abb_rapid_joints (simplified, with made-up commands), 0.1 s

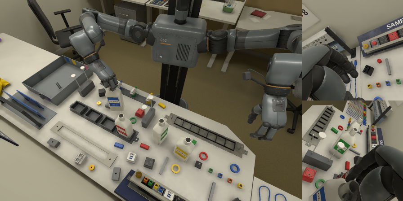R joints 17 101 4 125 126 -67 -24, 456 -250 267, -1 0 -100, 46 89 -1, 18, tips 17 29 123, 25 63 125, 6 63 124, -13 41 58. L joints 84 104 -68 101 -88 69 -149, 548 358 312, 0 0 -100, -98 -19 0, 38, tips 17 -19 124, 26 -74 125, 6 -74 124, -13 -40 66. Torso joints 576. Base. Camera 883 72 794, -58 -17 -79, -27 96 0
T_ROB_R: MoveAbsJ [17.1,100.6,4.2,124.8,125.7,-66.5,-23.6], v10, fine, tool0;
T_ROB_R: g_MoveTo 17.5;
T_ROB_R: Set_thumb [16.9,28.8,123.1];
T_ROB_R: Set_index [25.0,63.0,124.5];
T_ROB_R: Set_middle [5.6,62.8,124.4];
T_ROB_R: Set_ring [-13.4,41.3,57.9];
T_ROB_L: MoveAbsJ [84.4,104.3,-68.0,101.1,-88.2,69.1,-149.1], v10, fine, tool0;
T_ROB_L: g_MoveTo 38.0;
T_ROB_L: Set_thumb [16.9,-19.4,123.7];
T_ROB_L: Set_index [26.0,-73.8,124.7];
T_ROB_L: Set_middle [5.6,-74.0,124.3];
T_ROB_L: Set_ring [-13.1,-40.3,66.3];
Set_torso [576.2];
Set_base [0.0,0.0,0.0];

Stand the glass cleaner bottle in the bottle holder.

T_ROB_R: MoveAbsJ [29.6,95.9,-8.9,121.5,115.5,-66.6,-13.8], v600, fine, tool0;
T_ROB_R: g_MoveTo 3.0;
T_ROB_R: Set_thumb [17.8,38.2,120.8];
T_ROB_R: Set_index [25.0,57.4,122.9];
T_ROB_R: Set_middle [5.6,58.8,123.0];
T_ROB_R: Set_ring [-13.4,42.1,56.3];
T_ROB_L: Set_thumb [16.5,-19.4,123.7];
T_ROB_L: Set_index [26.1,-73.8,124.7];
T_ROB_L: Set_middle [5.6,-74.1,124.2];
T_ROB_L: Set_ring [-13.3,-40.2,66.4];
